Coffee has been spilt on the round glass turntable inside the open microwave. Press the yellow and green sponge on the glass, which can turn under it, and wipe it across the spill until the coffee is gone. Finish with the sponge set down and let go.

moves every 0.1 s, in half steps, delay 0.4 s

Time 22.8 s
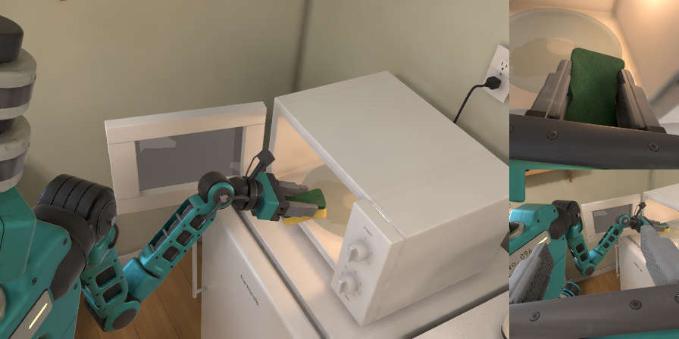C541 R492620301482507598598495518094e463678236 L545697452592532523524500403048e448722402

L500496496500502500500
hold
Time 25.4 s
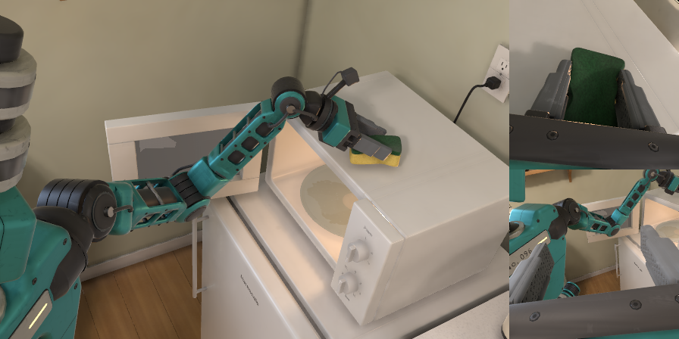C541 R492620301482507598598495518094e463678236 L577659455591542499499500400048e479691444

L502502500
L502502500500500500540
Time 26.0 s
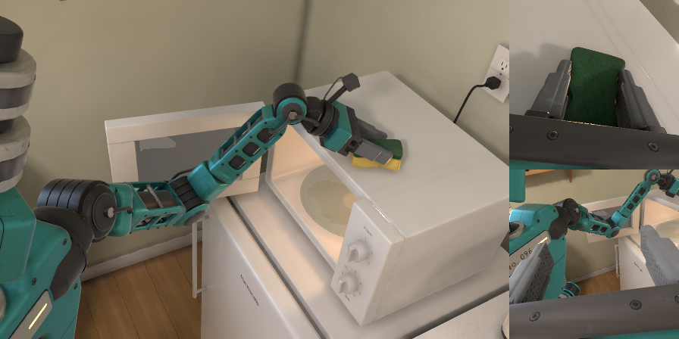C541 R492620301482507598598495518094e463678236 L577660455591542500500500400048e479692443

hold
hold
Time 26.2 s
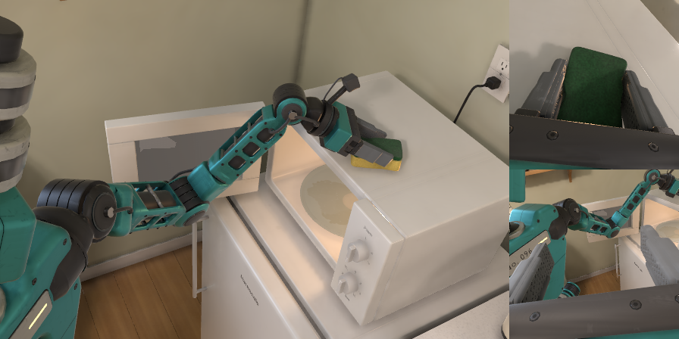C541 R492620301482507598598495518094e463678236 L577660455591542500500500400063e479692443

hold
L498498500
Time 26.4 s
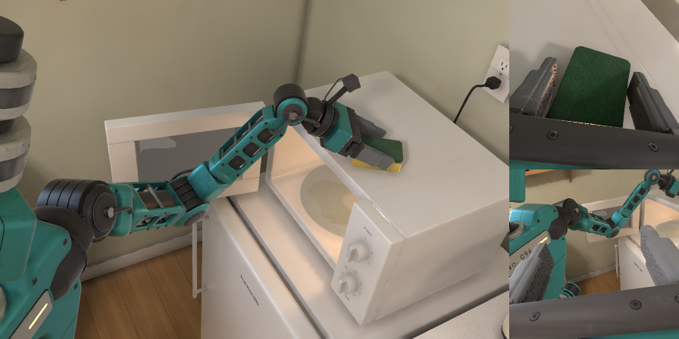C541 R492620301482507598598495518094e463678236 L577660455591542500500500400085e479692443

L496486500
L490472501
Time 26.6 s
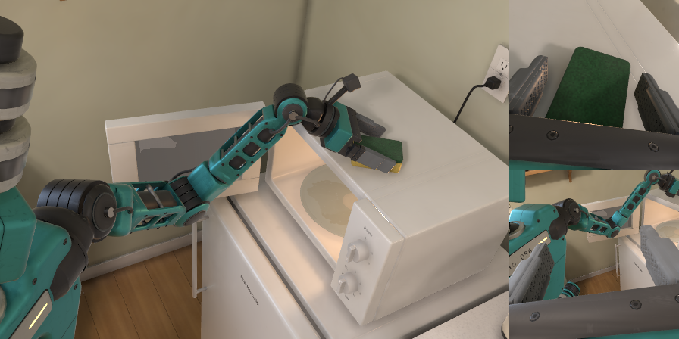C541 R492620301482507598598495518094e463678236 L577660455591542500500500400094e479692443

L482458500
L474448501
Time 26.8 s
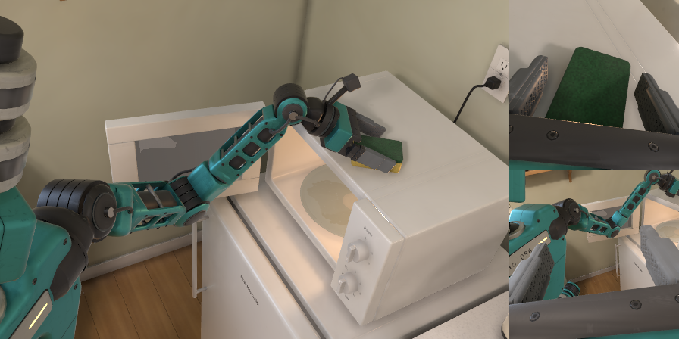C541 R492620301482507598598495518094e463678236 L577660455591542500500500400094e479692443

L468446499
L464448500
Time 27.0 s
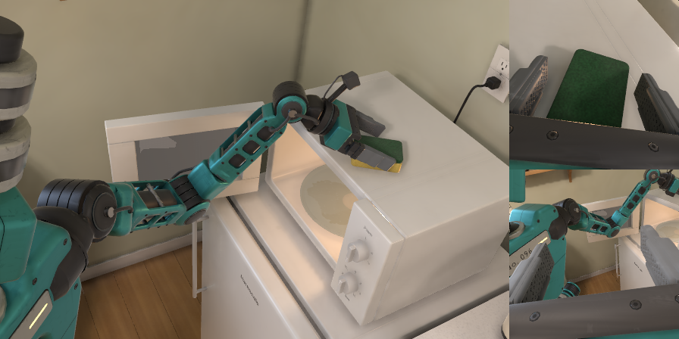C541 R492620301482507598598495518094e463678236 L576657455591542500500500400094e480690444

L468456501
L474468501
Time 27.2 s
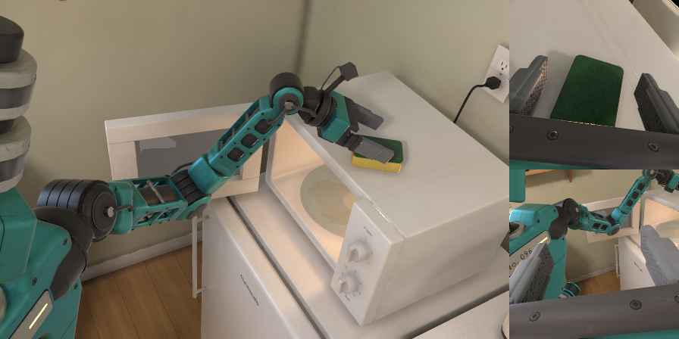C541 R492620301482507598598495518094e463678236 L573652455591542500500500400094e480687446

L486484499
hold
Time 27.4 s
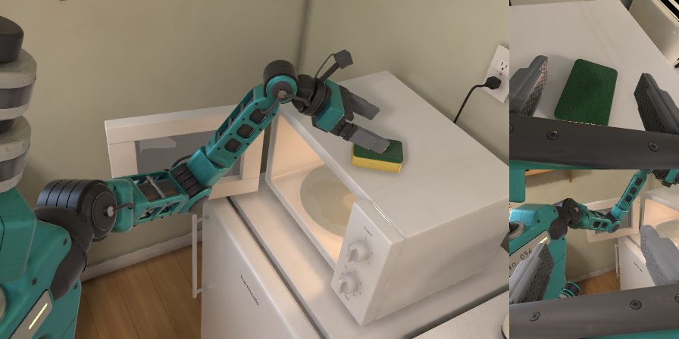C541 R492620301482507598598495518094e463678236 L570647455591542500500500400094e480686447

hold
hold
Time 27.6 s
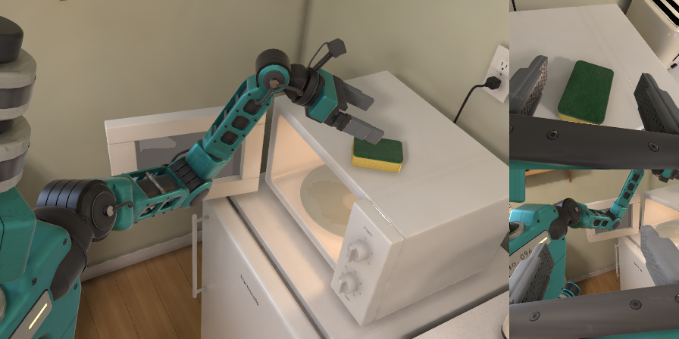C541 R492620301482507598598495518094e463678236 L567643455591542500500500400094e480683449

hold
hold
